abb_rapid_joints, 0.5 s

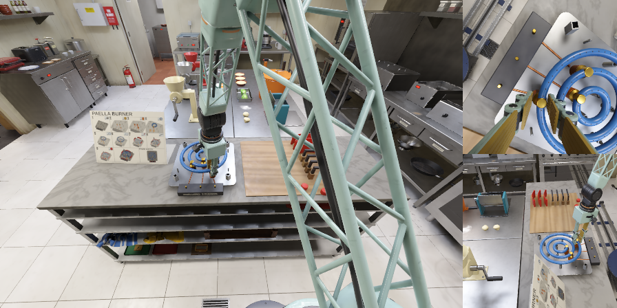R joints -24 35 120 1 14 -92, 672 290 80, 16 8 -98, 90 41 17, 34. Torso joints 169. Camera 64 208 726, 75 -2 -67, -3 -100 0
MoveAbsJ [-24.2,35.1,120.5,1.3,14.4,-91.6], vmax, fine, tool0;
g_MoveTo 34.3;
Set_torso [169.1];

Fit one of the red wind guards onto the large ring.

MoveAbsJ [-23.9,32.7,121.0,1.9,15.5,-92.3], vmax, fine, tool0;
g_MoveTo 38.9;
